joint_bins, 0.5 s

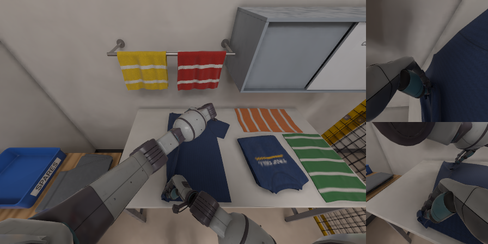R joints -3 30 -45 130 2 -53 63, 321 78 47, -6 57 -82, 100 9 0, 0, tips 18 47 153, 30 60 154, 6 63 154. L joints 57 -6 -55 50 -17 -86 45, 818 -29 54, -4 57 -82, -99 -15 -6, 0, tips 20 -51 154, 29 -67 156, 4 -60 155. Torso joints 562. Base. Head 0 46. Camera 117 -1 764, 69 0 -72, 0 -100 0

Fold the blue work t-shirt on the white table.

144 129 119 133 140 110 116 1 128 128 128 128 128 128 128 128 128 124 162 113 190 129 121 140 0 128 128 128 128 128 128 128 128 128 128 128 128 128 128 128
